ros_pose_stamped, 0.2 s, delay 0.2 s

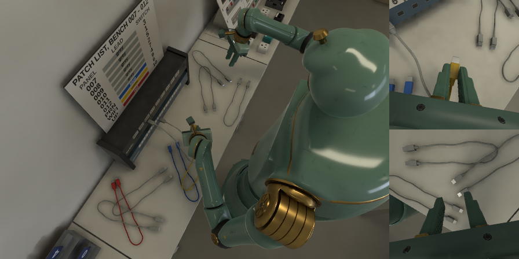R 406 -337 175, 17 18 -97, 71 -71 -1, 33. L 404 6 102, 41 -57 -71, -81 -58 0, 14. Base. Camera 202 357 998, 21 -35 -91, -88 -47 -2
right_pose: {position: {x: 0.4064, y: -0.3374, z: 0.1749}, orientation: {x: -0.917, y: -0.379, z: -0.112, w: 0.051}}
right_gripper: {position: 0.0327}
left_pose: {position: {x: 0.4044, y: 0.0056, z: 0.1019}, orientation: {x: 0.824, y: -0.422, z: 0.337, w: 0.172}}
left_gripper: {position: 0.0137}
base: {forward: 0.0000, left: 0.0000, turn_left: 0.000}

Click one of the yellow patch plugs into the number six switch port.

right_pose: {position: {x: 0.4063, y: -0.3375, z: 0.1748}, orientation: {x: -0.917, y: -0.379, z: -0.112, w: 0.051}}
left_pose: {position: {x: 0.4389, y: -0.0012, z: 0.1122}, orientation: {x: 0.879, y: -0.289, z: 0.362, w: 0.114}}
left_gripper: {position: 0.0000}
base: {forward: -0.0001, left: 0.0000, turn_left: 0.000}
